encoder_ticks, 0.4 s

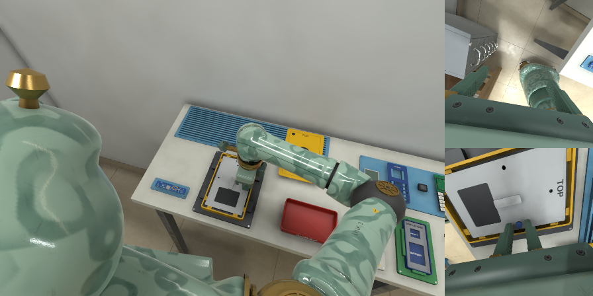R joints 76 41 -85 105 104 -103 17, 453 -178 35, -1 0 -100, 98 -18 -1, 22. L joints 98 73 -97 125 118 -102 84, 388 323 132, 0 0 -100, 0 -100 0, 110. Torso joints 313. Base. Camera 64 -167 751, 58 9 -81, 14 -99 -1
2910,2513,1080,3247,3232,873,2241,22,3165,2878,948,3470,3390,887,3004,110,313,0,0,2048

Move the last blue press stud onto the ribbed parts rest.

2905,2511,1080,3242,3226,877,2237,22,3165,2878,948,3470,3390,887,3004,110,313,0,0,2048
